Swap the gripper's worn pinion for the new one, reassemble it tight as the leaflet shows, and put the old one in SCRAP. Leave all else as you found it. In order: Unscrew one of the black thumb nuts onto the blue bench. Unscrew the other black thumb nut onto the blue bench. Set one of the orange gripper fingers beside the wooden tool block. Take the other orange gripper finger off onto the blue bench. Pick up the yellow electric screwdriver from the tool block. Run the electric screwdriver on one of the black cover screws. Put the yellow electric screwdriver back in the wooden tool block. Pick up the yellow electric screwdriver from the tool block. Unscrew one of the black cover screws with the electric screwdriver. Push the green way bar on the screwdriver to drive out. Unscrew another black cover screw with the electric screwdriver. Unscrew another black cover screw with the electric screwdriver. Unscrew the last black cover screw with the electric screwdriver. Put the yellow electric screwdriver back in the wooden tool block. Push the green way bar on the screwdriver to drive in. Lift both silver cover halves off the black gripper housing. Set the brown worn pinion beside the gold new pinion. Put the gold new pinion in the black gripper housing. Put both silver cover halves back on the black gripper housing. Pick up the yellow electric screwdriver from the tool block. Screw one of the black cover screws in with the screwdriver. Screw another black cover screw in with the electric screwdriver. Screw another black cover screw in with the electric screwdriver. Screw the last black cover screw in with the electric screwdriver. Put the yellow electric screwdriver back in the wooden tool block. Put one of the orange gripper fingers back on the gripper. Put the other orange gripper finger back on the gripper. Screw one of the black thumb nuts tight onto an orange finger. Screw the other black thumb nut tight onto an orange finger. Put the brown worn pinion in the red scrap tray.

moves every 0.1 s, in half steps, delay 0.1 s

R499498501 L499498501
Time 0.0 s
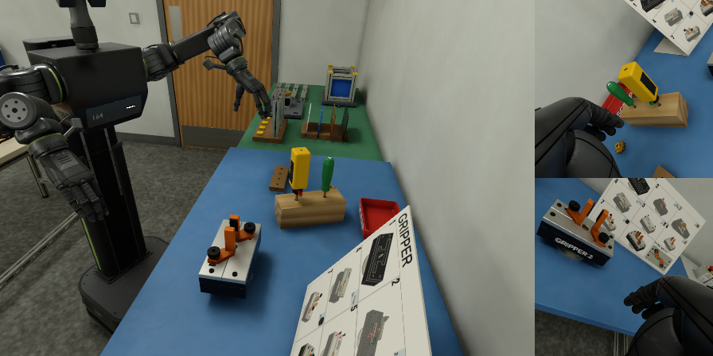C531 R410594381500600500583500445081t513490603i518589604m503590605r489590602l476588586e315557386 L489573469500600500416500555081t513510603i518411604m503410605r489410602l476412586e467527559

R499494501 L499496501
R499486501e503488500 L499486501e501488499
R500472503e503472500 L497472503e501474499
R499456504e503456500 L499456504e501458499
R499444504e503448500 L499444504e499448499
R497438503e503448500 L499438504e499446499
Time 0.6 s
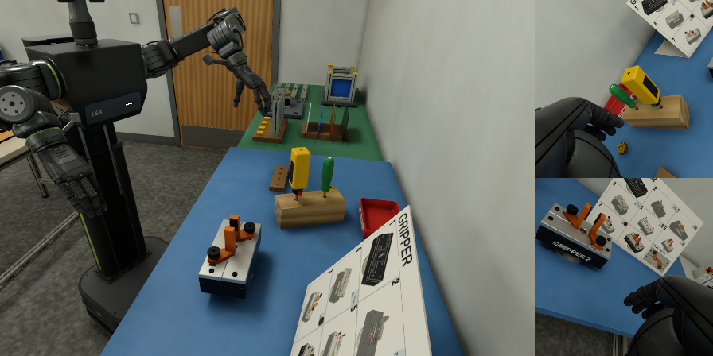C531 R410590381500600500583500445081t513490603i518589604m503590605r489590602l476588586e315553386 L489569469500600500417500555081t513510603i518411604m503410605r489410602l476412586e467523559

R499438501e504448498 L499438501e500448497
R499442501e504450498 L499444501e500450497
R499450501e503452500 L499450501e500452497
R499454501e503454500 L500454503e501454499
R499450501e503452500 L499450501e501452499
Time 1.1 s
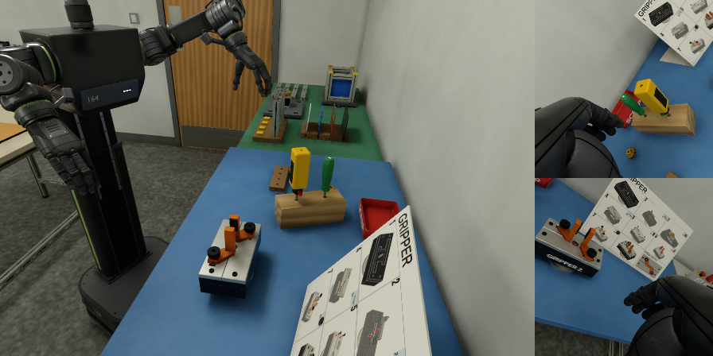C531 R410577381500600500583500445081t513490603i518589604m503590605r489590602l476588586e315541386 L489556469500600500417500555081t513510603i518411604m503410605r489410602l476412586e466511559

R499450501e503450500 L497450503e501452499
R499450504e503450500 L497450503e501452499
R499450504e503450500 L499450504e501452499
R499448504e503450500 L500450503e501450499
R499446501e503448500 L500448503e500448497
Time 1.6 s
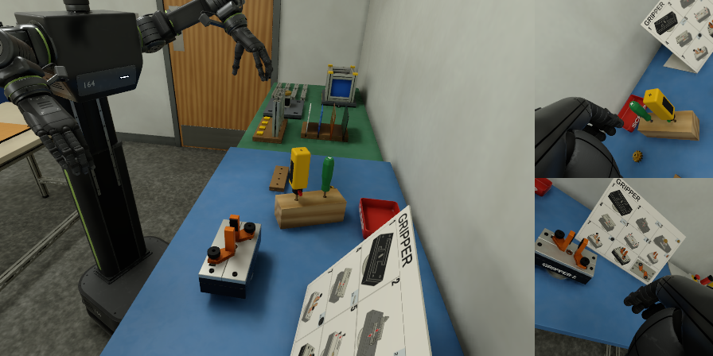C531 R410566381500600500583500445081t513490603i518589604m503590605r489590602l476588586e315530386 L489546469500600500417500555081t513510603i518411604m503410605r489410602l476412586e466500559

R499448501e503450500 L499448501e500450497
R499454501e503452500 L497454503e501454499
R499464501e501456499 L497464503e503458497
Re501470499 Le503472497
hold
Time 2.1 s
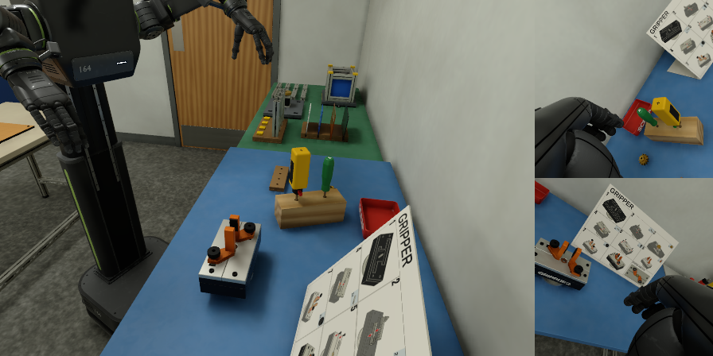C531 R410556381500600500583500445081t513490603i518589604m503590605r489590602l476588586e315520386 L489536469500600500417500555081t513510603i518411604m503410605r489410602l476412586e466490559

hold
hold
R499496504
hold
hold
B502496503
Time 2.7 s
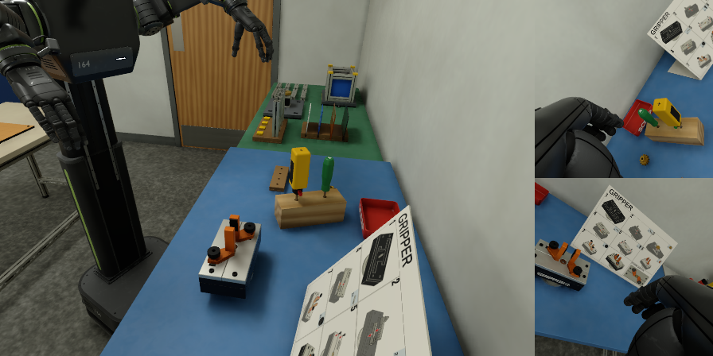C531 R410555381500600500583500445081t513490603i518589604m503590605r489590602l476588586e315518386 L489535469500600500417500555081t513510603i518411604m503410605r489410602l476412586e466488559

B506489509
B511479516
B517470523
B522462530
B526455535
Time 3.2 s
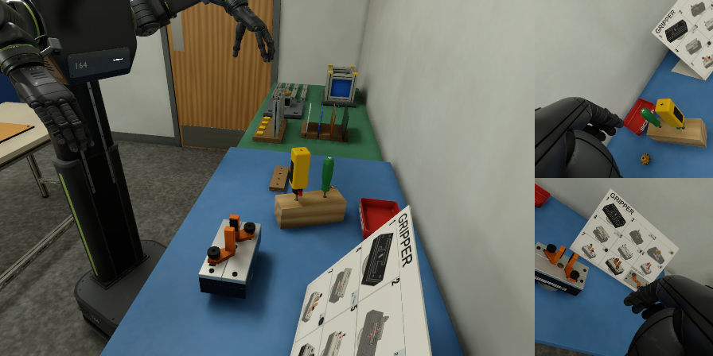C531 R417555374500600500586500449081t513490603i518589604m503590605r489590602l476588586e323518370 L490535466500600500414500550081t513510603i518411604m503410605r489410602l476412586e462488552

B529449539
B532444543
B534442546
B535441547
B534442546
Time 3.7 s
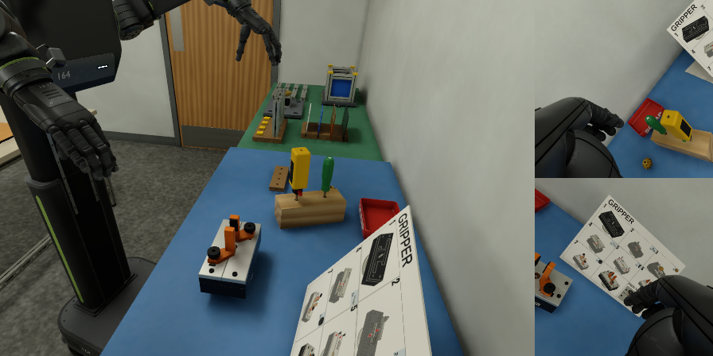C531 R437555352500600500593500463081t513490603i518589604m503590605r489590602l476588586e346518332 L495535454500600500407500536081t513510603i518411604m503410605r489410602l476412586e454488535

B533444544
B531447541
B527452537
B523458533
B519466527
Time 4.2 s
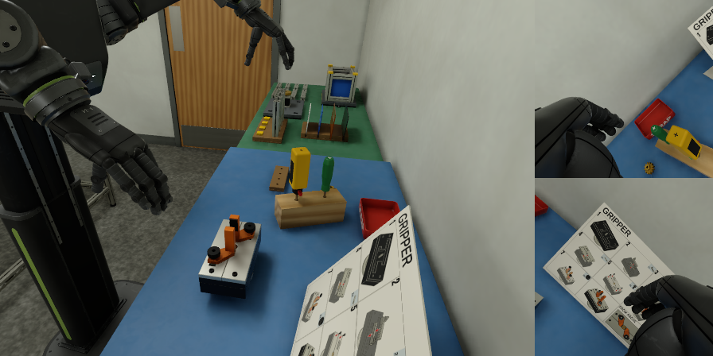C531 R458556334500600500597501477081t513490603i518589604m503590605r489590602l476588586e367518307 L502535444500600500403500523081t513510603i518411604m503410605r489410602l476412586e449488521

B514475520
B509484512
hold
hold
hold
